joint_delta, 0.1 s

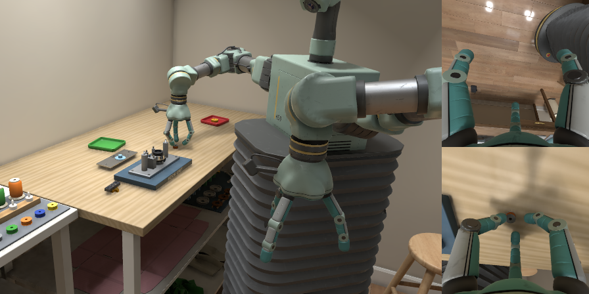R joints 98 92 -111 123 -126 95 -28, 307 -467 28, 0 0 -100, -86 -50 0, 36, tips 0 -26 146, 22 13 146, -22 13 146. L joints 14 112 -13 131 -100 93 -84, 280 427 176, 0 0 -100, 0 -100 0, 142, tips 0 82 147, 71 -41 147, -71 -41 147. Torso joints 304. Base. Camera 599 954 555, -29 -89 -35, -96 29 6

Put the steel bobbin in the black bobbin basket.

R499501500501500501499500t500500500i500500500m500500500 L499500500500500500500500 B500500500
